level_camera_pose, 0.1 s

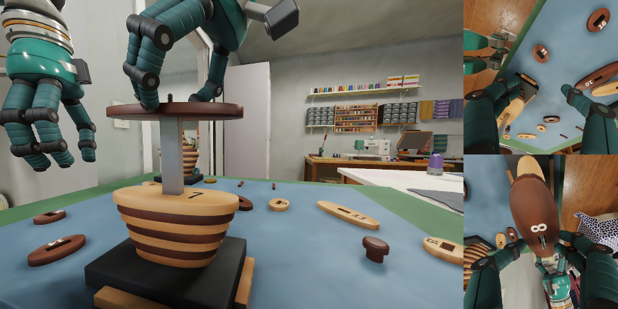R -70 -46 188, -53 84 12, -37 -10 -92, 47, tips 0 -31 145, 12 36 146, -12 28 146. L -234 20 227, 16 99 2, -33 3 94, 65, tips 0 42 146, 12 -40 146, -12 -40 147. Base. Head 0 5. Camera 1034, 0 9 100, 100 0 0
R483488297447584512463490408047t500500500i500500500m500500500 L441505307516599502467503594065t500500500i500500500m500500500 B500500500 E500500

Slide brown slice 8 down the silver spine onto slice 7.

R483498297447584512463490408032t500505499i500491499 Lt500501500 E500501
